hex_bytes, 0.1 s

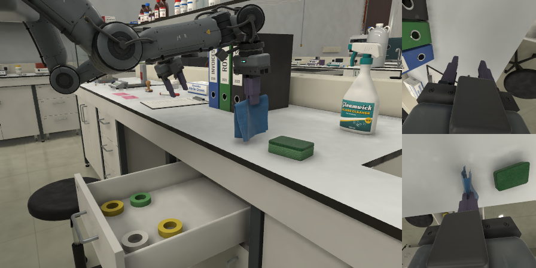R 142 129 787, 8 100 5, 55 0 -83, 4. L -90 143 1115, 33 92 21, -78 39 -49, 49. Base. Camera 505, 0 28 96, 100 2 0

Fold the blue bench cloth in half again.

800800800800800800F1980080080080080080079C800800800
